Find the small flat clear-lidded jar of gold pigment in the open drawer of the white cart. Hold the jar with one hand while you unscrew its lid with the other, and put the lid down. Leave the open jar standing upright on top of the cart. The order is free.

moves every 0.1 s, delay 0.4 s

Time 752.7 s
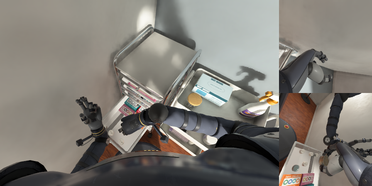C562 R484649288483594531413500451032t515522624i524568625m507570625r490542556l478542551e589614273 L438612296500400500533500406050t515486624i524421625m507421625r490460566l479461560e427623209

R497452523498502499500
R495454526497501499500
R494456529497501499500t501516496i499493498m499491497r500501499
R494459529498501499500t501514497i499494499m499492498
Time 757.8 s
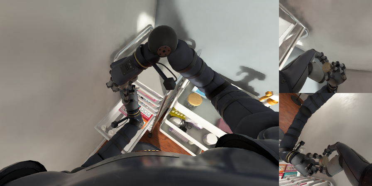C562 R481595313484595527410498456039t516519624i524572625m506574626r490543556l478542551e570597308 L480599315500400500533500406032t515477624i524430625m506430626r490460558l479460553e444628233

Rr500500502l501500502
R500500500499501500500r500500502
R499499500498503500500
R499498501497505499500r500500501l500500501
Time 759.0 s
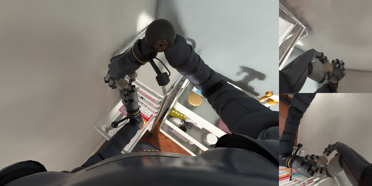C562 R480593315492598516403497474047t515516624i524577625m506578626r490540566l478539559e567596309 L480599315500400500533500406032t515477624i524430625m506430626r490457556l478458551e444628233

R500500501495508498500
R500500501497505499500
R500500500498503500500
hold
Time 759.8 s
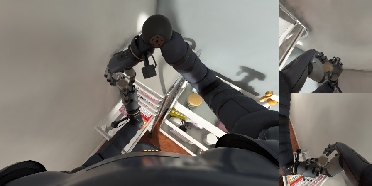C562 R480593315500600500400500501047t515516624i524577625m506578626r490540566l478539559e563596310 L480599315500400500533500406032t515477624i524430625m506430626r490457556l478458551e445628234

Rt500499500i500495500m500494500
Ri500499500m500497500
Rt501517496i499493498m500493497r500500499l501500499
Rt503535490i498486496m499486494r500500497l501500497
Rt505545483i497480494m499480491
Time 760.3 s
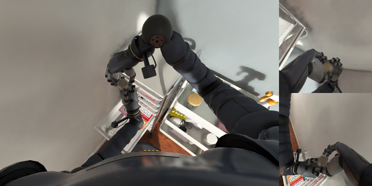C562 R480593315500600500400500501039t515519625i524573625m506572626r490540566l478539559e563596310 L480599315500400500533500406032t516477624i525430625m506430626r490457556l478458551e445628234

Rt505542484r500500497l501500497
Rt506542483i497478493m500480492r500500497
Rl500500498
Rr500500497l500500498
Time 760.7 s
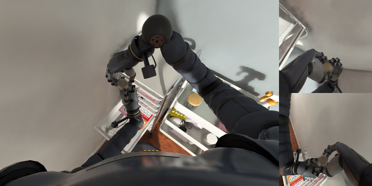C562 R480593315500600500400500501035t514520624i524571625m506570625r490540564l479539558e563596310 L480599315500400500533500406032t515477624i524430625m506430626r490457556l478458551e445628234

hold
Rr500501497l500501498
hold
hold
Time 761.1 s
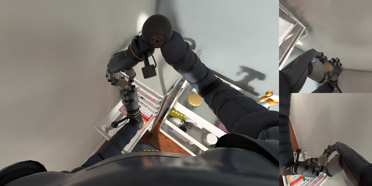C562 R480593315500600500400500501034t514522624i523571625m506569625r490540561l479539555e563596310 L480599314500400500533500406032t516477624i524430625m506430626r490457556l478458551e444628234

R500500500500493500500r500501499l500501499
R500500500500485500500 Lt502469490i497518495m499517493
R500499499500483500500 Lt503465487i497519494m499519492
R499499499500483500500i498477493r499501499l500501499 Lt505461484i496521493m499521490
R499500499500482500500 Lt506459483i496521493m499522490
R499500499500482500500
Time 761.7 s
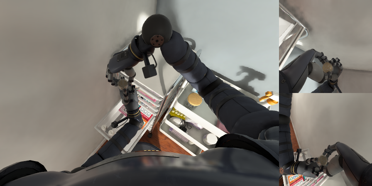C562 R480593315500600500400500497034t515522624i523571625m506569625r490541557l478541552e563596310 L480599314500400500533500406032t515477624i525431625m506430626r490457556l478458551e444628234

R499500499500482500500t499543482m499483493
R499500498500483500500 Lt510458482m500522490
R500500498500490500500t496544481i498478493r500501500e499493505
hold
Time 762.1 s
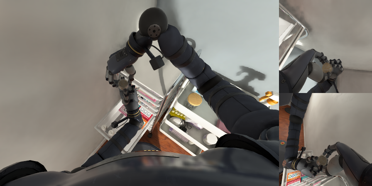C562 R480593315500600500403500475034t519521624i523571625m506568625r490542556l478542551e562594312 L480599314500400500534500406031t513477624i524432625m506430625r490457556l478458551e445628233

Rt497543482
R500500499499499500500
Lt514459482m500520491
R500500499500499500500
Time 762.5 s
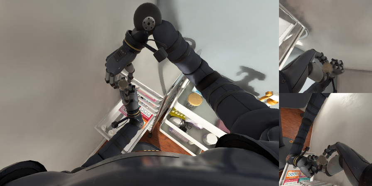C562 R480593315500600500412500452033t519521624i524571625m505567625r490543556l478542551e561591314 L480599314500400500534501406030t510477624i523432625m505432625r490457556l478458551e445628233

R500500499500498500500
R501500499500492500500t497542482e501492505
R501500499500486500500e501486509 Lt515458482i497521493
R500499500500489500500
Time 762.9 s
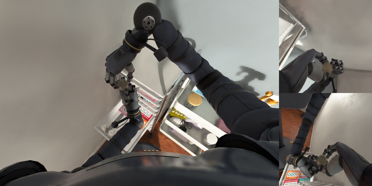C562 R480593315500600500413500452033t518521624i524571625m505567625r490543556l478542551e561591314 L480599314500400500534501406030t509477624i523432625m506432625r490457556l478458551e445628234

hold
Rt495542482i498477493
R501500499 Lt517458481
R501500499500497500500
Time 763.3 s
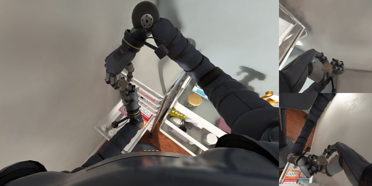C562 R480593315499600500418499443033t518521624i524571625m504567625r490543556l478542551e561588316 L480599314500400500534501406030t509477624i524433625m507432625r490457556l478458551e445628234

R500500500500491499500t494542482m501483493 Lt518458481i496521492
R500500500500487499500e497489506
R500500499500490500500 Lt519457481
Lt520458481m498518492
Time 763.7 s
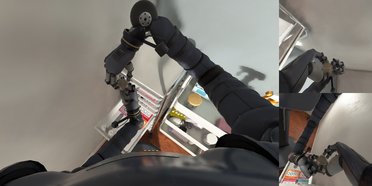C562 R480593315499600500420499440033t518521624i523571625m505567625r490543556l478542551e561588316 L480599314500400500534500406030t509477624i524433625m507432625r490457556l478458551e445628234

hold
Rt503537485i498475492
R500501500500500500500t515524490i498475492m499485493 Lt512456481i499521493m501513495
Rt512512496m499486494
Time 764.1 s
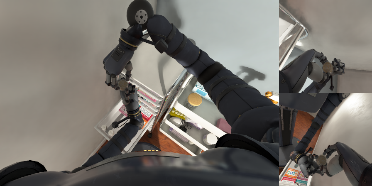C562 R480593315499600500427499431033t515522624i523572625m505568625r490543556l478542551e560585318 L481599314500400500535500406029t510477624i523432625m507433624r490457556l478458551e445628234

Rt511513495i498479493m500484493 Lt505457481i500522492
Rt510514493i497479493m500482492
Rt510515492i496478492m499481491 Lt504457481i499523492
Rt509513494i496480493m499482492l500500501
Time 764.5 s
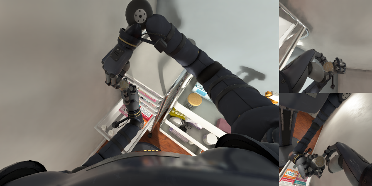C562 R479592315498600499428498431000t506552614i523564624m506559622r490543556l478542551e559585318 L481600315502400500533500406029t521478624i521431625m504436622r490457556l478458551e445628234

Rt508500501i498491496m503491495r500499502
Rt504477508i500508500m503508500r501496505l501498505
Rt502464508i500517500m502517500r500498508l501498505
R505503502t502459509i501517501m501517501r500499506l501498506
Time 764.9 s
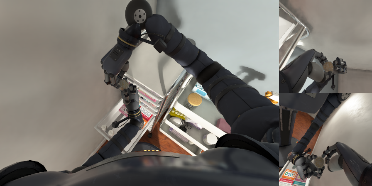C562 R478592314497600499428498431000t509553615i524560625m504559624r490543556l478542551e559585318 L482600315502400501533500406030t520477624i522431625m505435623r490457556l478458551e445628234

Rt505455508i500511501r500500504 Lt504458482
Rt512467502i499503500r500500502l501499503 Lt498460483i499522493m500514494
Rt507491500 Lt494468488i500520494m500511495
Rt502507500r500500501l500500501 Lt494472491i500518495m500510496
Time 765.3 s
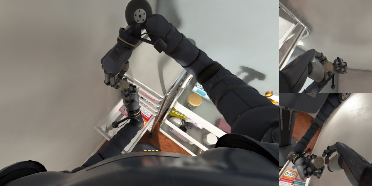C562 R478592315497600499428498431002t508550616i524568625m506566625r490540561l478540555e559585318 L482600315502400501533500406030t519477624i522431625m505435623r490457556l478458551e445628234

Rt499512500 Lt497472491
Lt501471490i498517495
Rt499504500
Lt504471490m499512495
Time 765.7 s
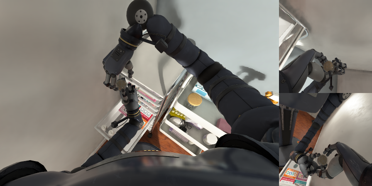C562 R479593315498600500428499431059t516504624i524578625m506577625r490540566l479539559e560585318 L480599315500400500533500406029t521476624i523429626m506435624r490457556l478458551e444628233

hold
hold
hold
R502500499500502501500 Lt504471490
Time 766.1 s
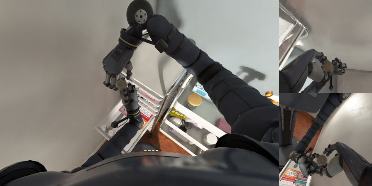C562 R479593315499600500428499431047t515515624i523578625m506577625r490540566l479539560e560585318 L480599315500400500533500406030t516477624i524430626m506434624r490457556l478458551e444628234

R503501499499504503500
R503501499499508507500
R502500500498512509500
R502501499497514510500
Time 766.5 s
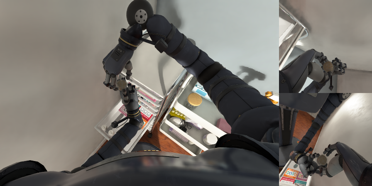C562 R479593315499600500428499431046t515516624i523578625m506577625r490540566l479539560e560585318 L480599315500400500533500406029t518477624i524430626m505435624r490457556l478458551e445628234

R501501499497515509500
R500500499497516505500
R500500500497517501500
R500500500497518500500
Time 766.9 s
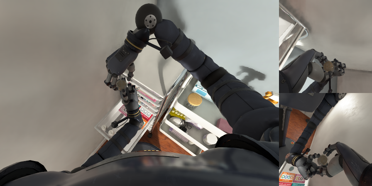C562 R480593315490599498420491440046t515516624i523578625m506577625r490540566l479539560e565590314 L480599315500400500533500406029t520477624i524430626m505436624r490457556l478458551e445628234

R500500500497518500500
R500500500497517500500
R499500499497515500500
R499500499498511499500
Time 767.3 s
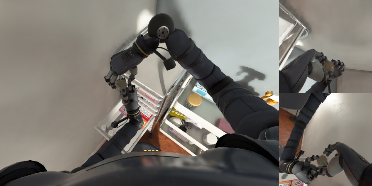C562 R480593314481598498409482462046t515516624i523578625m506577625r490540566l479539560e572594309 L480599315500400500533500406029t520477624i524430626m505436624r490457556l478458551e444628234

R500500500499508499500
R500500500499504500500
hold
R500500500 Lt503470490i497518495
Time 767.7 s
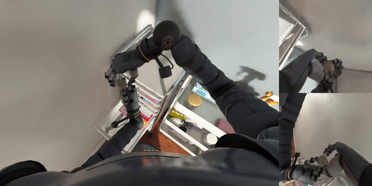C562 R480593315481598498403481484046t515516624i523578625m506577625r490540566l479539560e575596307 L480599315500400500533500406029t520477624i524430626m505436624r490457556l478458551e444628234

hold
Rt500504500i500496500m500495500
R499501500499500498500i500495500
R498501500498500497500t500504500i500495500m500495500 Lt499471490m501509496
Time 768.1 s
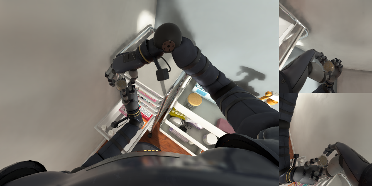C562 R480593314481598498402481495046t515516624i523578625m506577625r490540566l479539560e575597306 L480599315500400500533500406029t520477624i524430626m505436624r490457556l478458551e445628234

R498501500499500497500t500504500i500495500m500499500
Ri500499500m500498499
Rt501513498i499495499m500494498r500500497l500500498
Rt502521495i499491498m500490497l501500497
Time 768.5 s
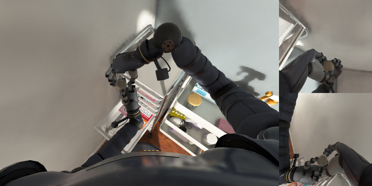C562 R480593314481598498402481494042t515518624i523575625m506575626r490540566l479539560e575596307 L480599315500400500533500406029t523477624i522430626m505437623r490457556l478458551e445628234

Rt502522494i499489498m499489497r500500497 Lt497471490i499518495
Rt503523494i499488497m499487496r500500497l501501497
Ri499487497r500500497
Rt503519496i499489498m500490498r500500497l500500498
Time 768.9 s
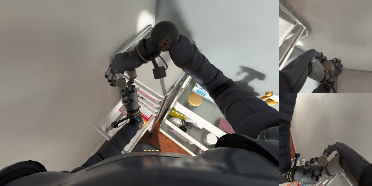C562 R479594314485599496401484495037t515520625i524573625m506573625r490540565l479539559e573596308 L480600315500400500533500406029t523477624i522430626m506437623r490457556l478458551e445628234

Rt503522494i498488498m500489497r500500497l500500498 Lt498478494i499513497m500507497
Rt503523494l500500498 Lt499492499i500505499m500503499
Rt503516496i498491498m500492497r500501497l500501498 Lt500501500i500499500m500499500
Rt503518496i499490498m500491497l500501498 Lt500502500i500498500m500498500
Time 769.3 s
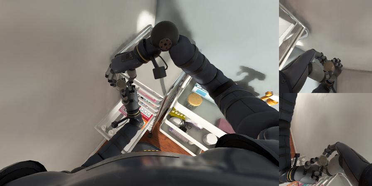C562 R479594314484599496401484495035t514522624i524573625m506571625r490540562l479540556e573596308 L480599314500400500533500406029t523477624i523430626m506437624r490457556l478458551e445628234

Rt503516497i499491498m501492498 Lt500502500i500497500m500496500
Rr499501499l500501499 Lt500503500i500496500m500495500
Rt501516496 Lt496507500i500494500m500489501r500502504l500502504
Rt501517496r500502499 Lt493505500m500490501r500501504l500501503
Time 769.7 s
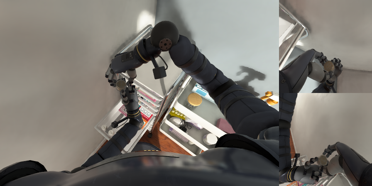C562 R479594314484599496401484495035t515521624i524572625m506571625r490541558l479540552e573596308 L480600315500400500533500406032t524479624i523428626m506436624r490457556l478458551e445628234

Lt493502500i501498500r500502507l501502505
Ll501500503
Lm501499501r500500503l500500503
Lr500500502l500500502
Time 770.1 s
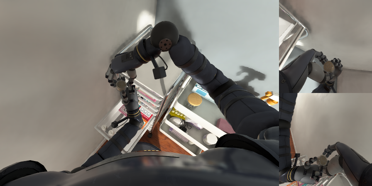C562 R479594314485599496401484495036t516521624i524572625m507571625r490542556l478542551e573596308 L480599315500400500533500406045t521485625i523423626m506427624r490458558l478460553e444628234

Lr500500502
Ll500500501
Lt499500500r500500501l500500501
R500499500500501498500
R501499500501502495500
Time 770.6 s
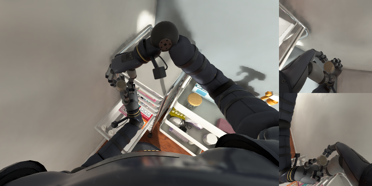C562 R479594314485599496401484495036t516521624i524572625m507571625r490543556l478542551e573596308 L480599315500400500533500406048t516485624i524422626m506422625r490459564l478460558e444628234

R501499500502503492500
R500499501502504491500
R500499501501504492500
R500499500501502494500
hold
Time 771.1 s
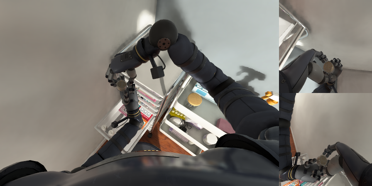C562 R480593314488599497401488496036t516521624i524572625m507571625r490543556l478542551e572594309 L480599315500400500533500406048t515485624i524422626m507422626r490460566l478460559e444628234

hold
hold
L500500499t500495500i500506500m500506500
hold
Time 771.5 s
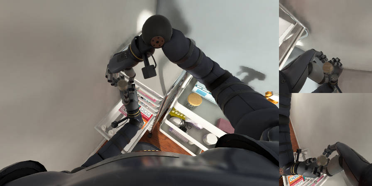C562 R480593315500600500400500501036t516521624i524572625m507571625r490543556l478542551e569590313 L480599315500400500533500406048t515485624i524422626m507422626r490460566l478460559e445628234

Lt500495500i500506500m500506500
Lt500495500i500506500m500506500
Lt500496500i500506500m500506500
Lt500493499i499505499m499504499
Lt502476493i498512496m499510495r500500498l501500499
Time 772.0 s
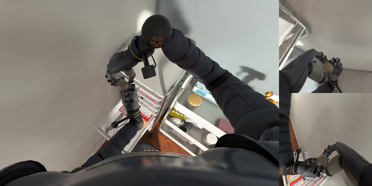C562 R480593315500600500400500501036t516521624i524572625m507571625r490543556l478542551e569590313 L480599314500400500533500406039t515481625i524427626m507427626r490460566l478460559e444628233

Rt500517496 Lt504461486i498519494m499517492r500500497l501500497
Lt505458483i498522493m499520491r500500497
Lt505458482i497523492m499522491r500500497l501500498
R500500500500499500500 Lr500500497l501499498
R500500500500492500500 Ll500499498
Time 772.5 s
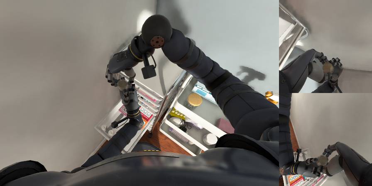C562 R480593315500600500400500501036t516521624i524572625m507571625r490543556l478542551e569590313 L480599314500400500533500406033t515479624i524430626m506431625r490460565l478460559e444628233

R500499500500485500500t500519495i499490498m499492497 Lr500500497l500500498
R499499499500481500500t499522495i499489498m499491497 L500500500l500500498
R499500499500481500500t498524494i499488497m500490497 Lr500499497l500499498
R499500499500481500500
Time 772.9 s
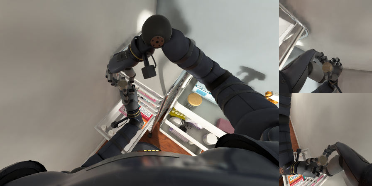C562 R480593315500600500400500501036t516521624i524572625m507571625r490543556l478542551e569590313 L480599314500400500533500406031t515477624i525431625m505431625r490460562l479460556e444628233

R499499499500481500500t496524493m501492497
R499499499500488500500 Lt511459483m500524490r499499499l500499499
Rt494524493
hold
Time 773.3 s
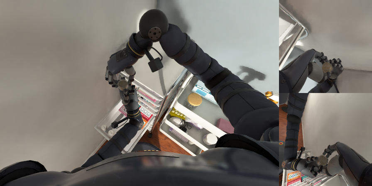C562 R480593315500600500403500476035t518521624i523572625m506569625r490543556l478542551e568589314 L480599314500400500534500406031t512476624i525432625m505430626r490459558l479459553e445628233

Lt514459482i495522492r500499499
R500500500500498500500
R500500500500493500500
R500499499499489500500 Lt515459482i496523492m501521490
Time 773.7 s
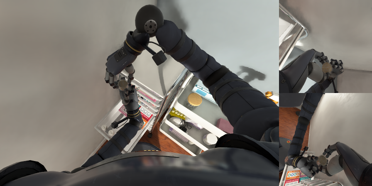C562 R480593315500600500409500459035t519521624i523572625m506569625r490543556l478542551e566588316 L480599314500400500534500406030t508476624i526432625m505431626r490458557l478458551e445628233

R500499499499486500500t494523493
R500500499500486500500
hold
R501500499500497499500 Lt516459482m498519491
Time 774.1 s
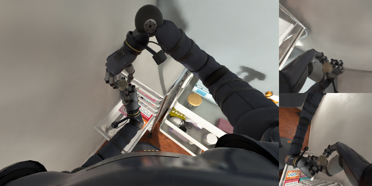C562 R480593315500600501410500456035t518521624i523572625m506570625r490543556l478542551e565587316 L480599314500400500534500406029t509476624i525432625m505432625r490457556l478458551e445628233

hold
Rt494521494 Lt518458481i495523492
R500500500500497500500
R501500500500491500500
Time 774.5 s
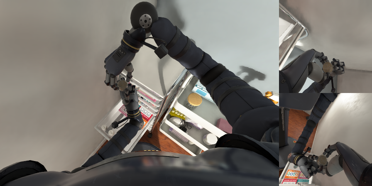C562 R480593315500600500419500442035t517522624i523573625m506570625r490543556l478542551e563586317 L480599314500400500534500406028t509476623i525432625m507433625r490457556l478458551e445628233

R502499499500486500500
R501500499500489500500
R501500499 Lt519458480
Rt492522494i500486497m500493498
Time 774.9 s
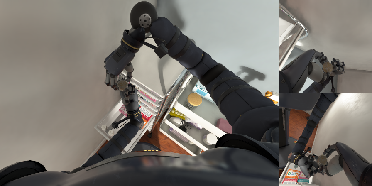C562 R480593315500600500419500441035t517522624i523573625m506570625r490543556l478542551e562586317 L480599314500400500534500406028t510476624i524432625m505433625r490457556l478458551e445628233

R502500499500498499500
Rt497520495i500485497
R500500500500500500500t503516496i499484497 Lt516457480m501515493
Rt507512497i499483496
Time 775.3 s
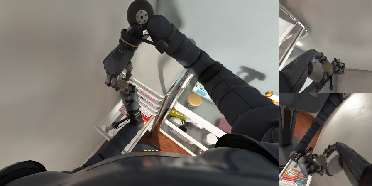C562 R480593315499600500427499431034t516523624i523574625m506569624r490543556l478542551e560585318 L481599314501400500534501406028t510476624i523432625m505434624r490457556l478458551e445628233

Lt510457481m501513495
hold
Rt504510498i499485497 Lt506457481m500511495
Rt502504499i499494499m500499500
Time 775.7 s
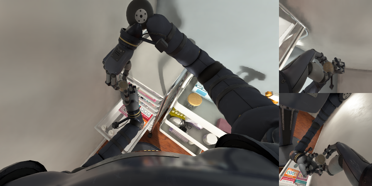C562 R479592315499600500428499431024t508530622i524573625m506565624r490543556l478542551e560585318 L481600314501400500534501406029t518478624i522432625m505437623r490457556l478458551e445628233

Rt500499500i500501500m500501500 Lt505457481
Rt500498500i500502500m500502500
Rt500497500i501503500m500503500
Rt500496500i500503500m501504500 Lt504457481
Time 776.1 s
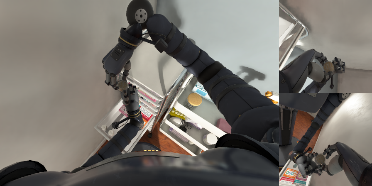C562 R479592315498600500427499431024t510530623i524573625m506564624r490543556l478542551e560585318 L481600314501400500534501406029t520478624i522432625m505438623r490457556l478458551e445628233

Rt503491501i500505500m501509501r500500503l500500502
Rt504491501i500504500m502511501r500499504l500499503
Rt504493501i500501500m502511501r500498507l501498506 Lt504457481m501512495
Rt503497501i500497500m501507501 Lt500463485i499523492m501509496
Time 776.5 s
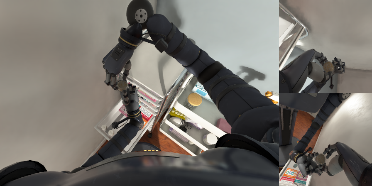C562 R479592315498600500428499431029t509528623i523576626m505567624r490543556l478542551e560585318 L481600314501400500533501406029t520478624i522432625m505438623r490457556l478458551e445628233

Ri500496500m500500501r499501503l500500503 Lt498470490i499520494m501506498r500499499l500500499
Rm499497500r500500502l500500502 Lt498470490
Rt501500500r500500502 Lt499470490m501508497
Rr500499502
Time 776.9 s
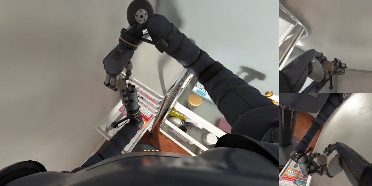C562 R480593315499600500428499431047t513518624i523581626m507579625r490541560l478540555e560585318 L480600314500400500533500406028t521476624i522430626m505437624r490457556l478458551e445628233

R500500500i500498500m500499500l500500501
hold
Ri500498499
Rt500499500i500498499
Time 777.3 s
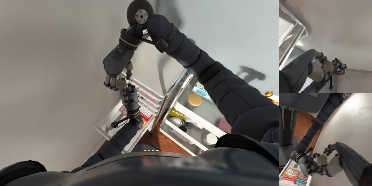C562 R480593315499600500428499431046t514517624i524578626m506578625r490541565l479540558e560585318 L480599314500400500533500406029t518477624i523430626m506435625r490457555l478458550e444628233

R500501499500503503500 Lt500470491r500500501
R500502497500507508500
R500502497500509508500
R500501498499509504500
